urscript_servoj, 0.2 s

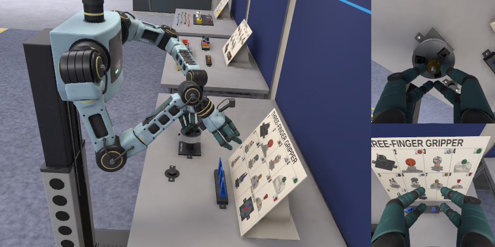R joints 7 2 -17 125 -8 -90 106, 519 -151 261, 69 0 -73, 0 -100 0, 28, tips 19 -22 131, 19 22 131, -19 22 131, -19 -22 131. L joints 65 48 -92 111 73 -75 -164, 380 147 123, -9 -8 -99, 67 -75 0, 21, tips 18 19 131, 19 -18 131, -19 -6 127, -19 9 128. Torso joints 872. Base. Camera 341 -1059 837, 2 87 -50, 100 1 6
servoj([0.1302, 0.0355, -0.3041, 2.1806, -0.1468, -1.5647, 1.8432]) # right
rq_move(191) # right
set_thumb([0.019, -0.022, 0.131]) # right
set_index([0.019, 0.022, 0.131]) # right
set_middle([-0.019, 0.022, 0.131]) # right
set_ring([-0.019, -0.022, 0.131]) # right
servoj([1.1348, 0.8414, -1.6120, 1.9415, 1.2746, -1.3103, -2.8579]) # left
rq_move(206) # left
set_thumb([0.018, 0.019, 0.131]) # left
set_index([0.019, -0.018, 0.131]) # left
set_middle([-0.019, -0.006, 0.127]) # left
set_ring([-0.019, 0.009, 0.128]) # left
set_torso([0.872])
set_base([0.000, 0.000, 0.0000])

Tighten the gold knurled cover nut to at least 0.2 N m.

set_index([0.019, 0.022, 0.130]) # right
set_middle([-0.019, 0.023, 0.131]) # right
servoj([1.1312, 0.8412, -1.6092, 1.9387, 1.2736, -1.3074, -2.8348]) # left
rq_move(240) # left
set_thumb([0.018, 0.017, 0.130]) # left
set_index([0.019, -0.016, 0.130]) # left
set_middle([-0.019, -0.007, 0.128]) # left
set_ring([-0.019, 0.008, 0.128]) # left
